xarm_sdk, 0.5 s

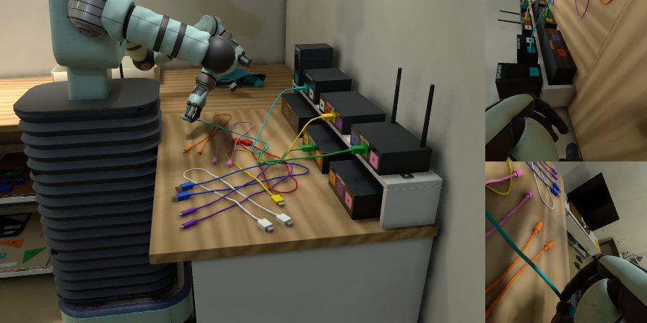R 272 -54 47, -27 6 -96, -56 -82 10, 0, tips 14 31 90, 16 44 92, 5 37 53. L 506 333 120, 56 26 -79, -42 91 0, 8, tips 15 -25 90, 15 -54 91, 6 -37 62. Base. Camera 246 -1387 531, 12 90 -43, 99 -14 -2
right.set_servo_cartesian([272.5, -54.4, 46.7, 173.9, 14.7, -35.5])
right.set_gripper_position(0)
right.move_thumb(13.9, 30.8, 90.2)
right.move_index(16.0, 44.1, 91.8)
right.move_middle(5.3, 37.4, 53.0)
left.set_servo_cartesian([506.4, 333.5, 120.3, -179.9, 37.9, -155.1])
left.set_gripper_position(79)
left.move_thumb(14.8, -25.3, 90.4)
left.move_index(14.9, -53.8, 91.3)
left.move_middle(5.5, -37.0, 62.3)
base.move(0.0, 0.0, 0.0)

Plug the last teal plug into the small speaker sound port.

right.set_servo_cartesian([338.2, -3.6, 87.6, 173.5, 13.9, -70.2])
right.set_gripper_position(6)
right.move_thumb(16.0, 40.1, 85.7)
right.move_index(18.1, 35.1, 86.3)
right.move_middle(5.3, 37.4, 52.9)
left.set_servo_cartesian([506.5, 333.5, 120.0, -179.7, 37.9, -155.0])
left.set_gripper_position(81)
left.move_thumb(14.7, -25.4, 90.4)
left.move_index(14.9, -53.6, 91.2)
left.move_middle(5.5, -37.0, 62.4)
base.move(0.0, 0.1, 0.0)
